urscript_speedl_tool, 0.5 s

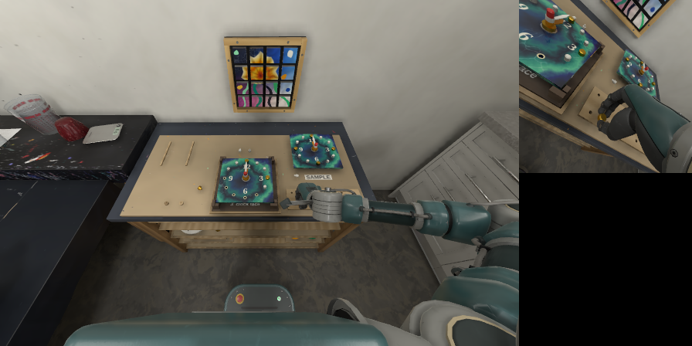R 155 600 294, 0 100 -1, 0 1 100, 10, tips 15 33 124, 24 58 125, 7 59 125, -10 40 59, -21 40 53. Base. Head 0 54. Camera 1454, 0 81 59, 100 0 0

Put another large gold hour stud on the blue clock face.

speedl(in_tool([0.135, 0.049, -0.052, 0.00, 0.00, 0.00]), a=5)
rq_move(255)
set_thumb([0.000, 0.003, 0.000])
set_index([-0.002, -0.002, 0.000])
set_middle([-0.001, -0.002, -0.001])
set_ring([-0.002, 0.002, -0.002])
set_little([-0.001, 0.002, -0.002])
set_base([0.000, 0.000, 0.000])
set_head([0.00, 0.00])
